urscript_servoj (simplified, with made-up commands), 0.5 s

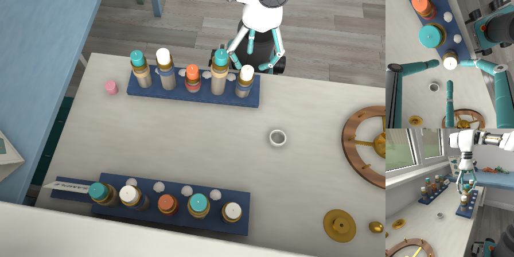R joints 109 37 -99 126 -83 83 143, 358 -57 182, 1 1 -100, -57 82 0, 51, tips 0 -32 200, 27 16 199, -27 16 200. Torso joints 267. Base. Camera 812 -128 779, -38 -8 -92, -14 99 -3
servoj([1.9042, 0.6540, -1.7229, 2.1992, -1.4445, 1.4493, 2.4923])
rq_move(181)
set_thumb([0.000, -0.032, 0.200])
set_index([0.027, 0.016, 0.199])
set_middle([-0.027, 0.016, 0.200])
set_torso([0.267])
set_base([0.000, 0.000, 0.0000])

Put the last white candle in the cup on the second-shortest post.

servoj([2.0243, 0.6478, -1.6088, 2.0696, -1.2561, 1.5945, 2.3858])
rq_move(179)
set_thumb([0.000, -0.033, 0.200])
set_index([0.028, 0.016, 0.199])
set_middle([-0.028, 0.016, 0.200])
set_base([0.000, 0.000, 0.0001])
